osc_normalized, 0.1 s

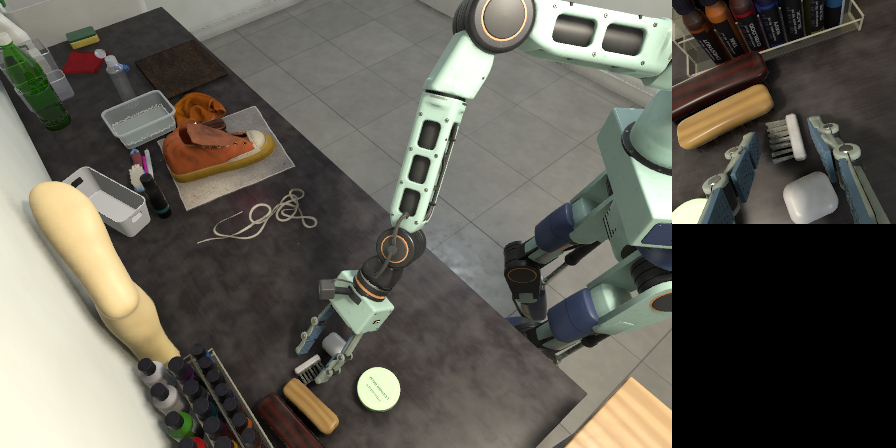R 614 356 792, 48 44 -76, 67 -74 0, 55. Camera 503 661 1606, 11 -60 -79, -99 -14 -4

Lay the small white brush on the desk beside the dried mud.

[0.006, 0.010, -0.016, 0.000, 0.000, 0.000, 0.21]
